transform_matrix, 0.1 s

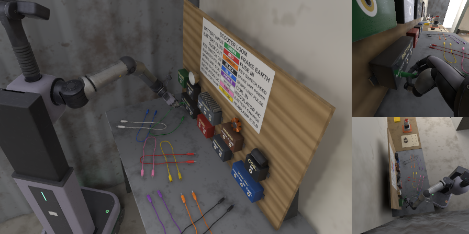R 476 -540 69, 34 -65 -68, -89 -46 0, 0, tips 10 29 90, 15 47 93, 6 37 53, -8 36 47. Base. Camera -786 -793 1062, 74 17 -65, 22 -98 0
matrix: 0.311 -0.888 0.339 0.476 -0.605 -0.460 -0.650 -0.540 0.733 -0.003 -0.680 0.069; gripper: 0.000; thumb: 0.010 0.029 0.090; index: 0.015 0.047 0.093; middle: 0.006 0.037 0.053; ring: -0.008 0.036 0.047
base: 0.000 0.000 0.000

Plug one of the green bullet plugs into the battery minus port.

matrix: 0.313 -0.887 0.340 0.473 -0.605 -0.462 -0.649 -0.540 0.732 -0.003 -0.681 0.069; thumb: 0.018 0.053 0.073; index: 0.021 0.023 0.072; middle: 0.005 0.038 0.053
